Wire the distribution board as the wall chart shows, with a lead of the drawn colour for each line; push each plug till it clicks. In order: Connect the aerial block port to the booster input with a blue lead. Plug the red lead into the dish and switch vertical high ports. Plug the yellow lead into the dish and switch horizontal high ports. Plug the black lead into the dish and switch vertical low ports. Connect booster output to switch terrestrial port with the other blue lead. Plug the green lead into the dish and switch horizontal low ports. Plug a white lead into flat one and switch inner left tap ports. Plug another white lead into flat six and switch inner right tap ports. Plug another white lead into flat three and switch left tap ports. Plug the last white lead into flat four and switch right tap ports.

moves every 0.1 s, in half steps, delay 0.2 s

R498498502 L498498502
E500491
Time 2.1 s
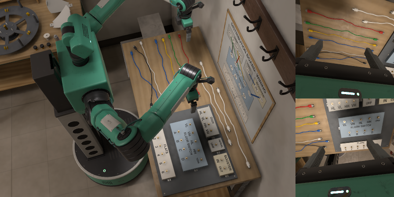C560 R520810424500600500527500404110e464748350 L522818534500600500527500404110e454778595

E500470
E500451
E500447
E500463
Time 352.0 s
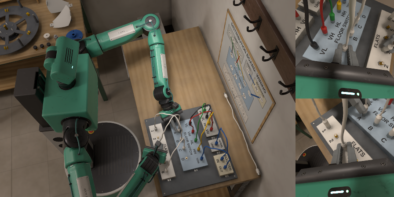C560 R484873397522565573596500471013e419818283 L509872415535565433412500453013e477804538

hold
hold
hold
hold
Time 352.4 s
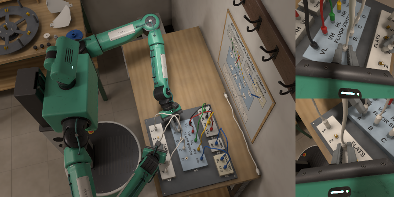C560 R484873397522565573596500471013e419818283 L509872415535565433412500453013e477804538

hold
hold
hold
hold
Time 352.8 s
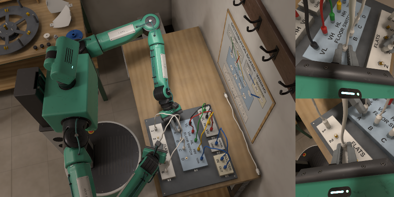C560 R484873397522565573596500471013e419818283 L509872415535565433412500453013e477804538

hold
hold
hold
hold
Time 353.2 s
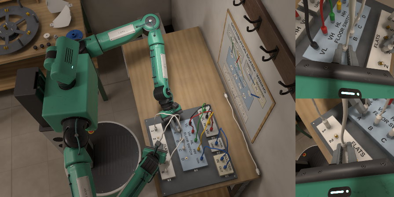C560 R484873397522565573596500471013e419818283 L509872415535565433412500453013e477804538

hold
hold
hold
hold
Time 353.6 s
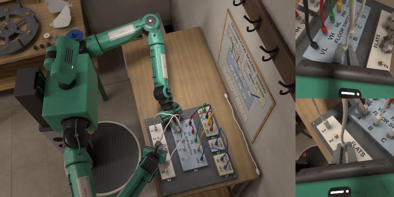C560 R484873397522565573596500471013e419818283 L509872415535565433412500453013e477804538

hold
hold
hold
hold
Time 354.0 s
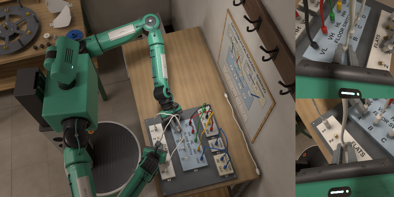C560 R484873397522565573596500471013e419818283 L509872415535565433412500453013e477804538

hold
hold
hold
hold
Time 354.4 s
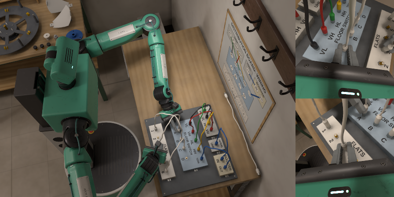C560 R484873397522565573596500471013e419818283 L509872415535565433412500453013e477804538

hold
hold
hold
hold
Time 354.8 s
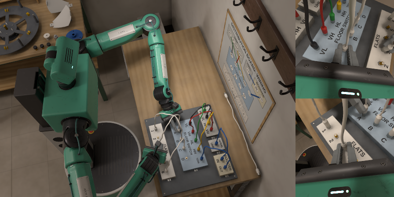C560 R484873397522565573596500471013e419818283 L509872415535565433412500453013e477804538

hold
hold
hold
hold
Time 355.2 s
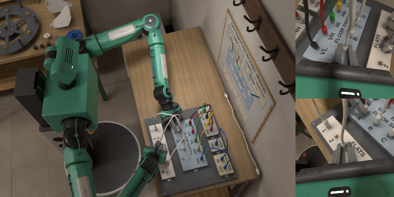C560 R484873397522565573596500471013e419818283 L509872415535565433412500453013e477804538

hold
hold
hold
hold
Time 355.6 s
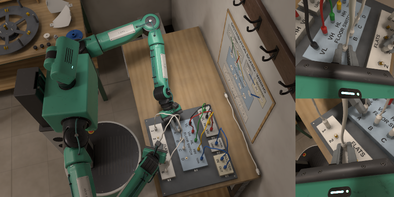C560 R484873397522565573596500471013e419818283 L509872415535565433412500453013e477804538

hold
hold
hold
hold
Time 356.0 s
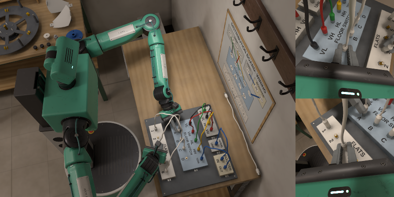C560 R484873397522565573596500471013e419818283 L509872415535565433412500453013e477804538

hold
hold
hold
hold
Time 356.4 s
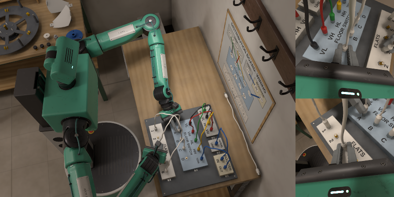C560 R484873397522565573596500471013e419818283 L509872415535565433412500453013e477804538

hold
hold
hold
hold
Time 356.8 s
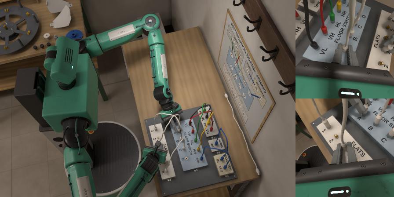C560 R484873397522565573596500471013e419818283 L509872415535565433412500453013e477804538

hold
hold
hold
hold
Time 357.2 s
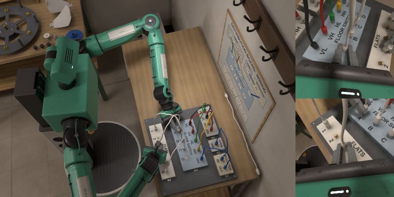C560 R484873397522565573596500471013e419818283 L509872415535565433412500453013e477804538

hold
hold
R498498502500500500500
hold
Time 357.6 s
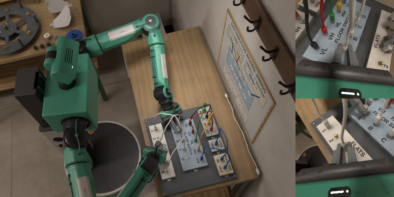C560 R484873397522565573596500471013e419818283 L509872415535565433412500453013e477804538

hold
hold
R498498502500500500519 L498498502500500500519
hold
